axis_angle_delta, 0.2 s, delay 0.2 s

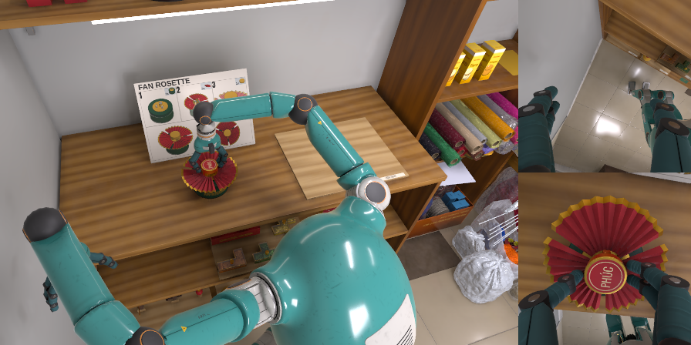R 576 -14 106, 0 0 -100, -24 -97 0, 62, tips 0 -40 145, 12 39 146, -12 39 146. L 362 503 237, 0 0 -100, 0 -100 0, 126, tips 0 75 145, 12 -74 147, -12 -74 147. Base. Camera -184 494 1089, 47 -47 -74, -67 -74 5

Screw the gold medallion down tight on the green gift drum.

right position: -0.1 -0.1 0.2; rotation: 0.00 0.00 1.00 9.5; gripper: 6.2; thumb: 0.0 0.0 0.0; index: 0.0 0.0 0.0; middle: 0.0 0.0 0.0
left position: 0.0 0.0 0.0
base: 0.0 0.0 0.0
